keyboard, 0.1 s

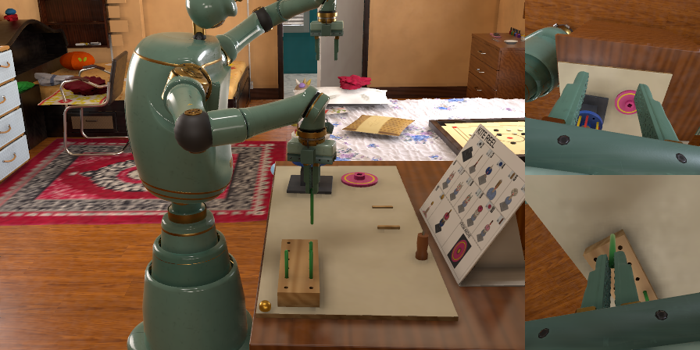R 108 552 1369, 1 100 0, 95 -1 -33, 7. L 216 356 2110, 1 100 0, 98 -1 -18, 52. Base. Camera 730, -1 35 94, 100 3 0

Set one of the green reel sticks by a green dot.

R> d4 r7 w22 x7
